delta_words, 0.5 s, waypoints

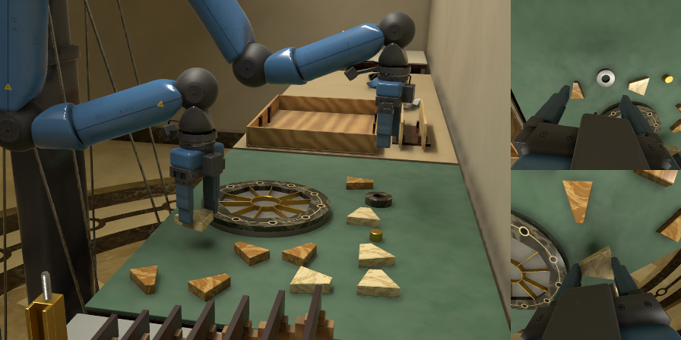R -99 423 1050, 0 100 -1, -60 -1 -80, 58. L 290 341 1292, 0 100 0, -38 0 -93, 94. Base. Camera 487, 0 31 95, 100 -1 0

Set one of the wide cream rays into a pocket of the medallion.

R right 49 up 3 away 97 cw 17 close 12 L right 0 B500500500
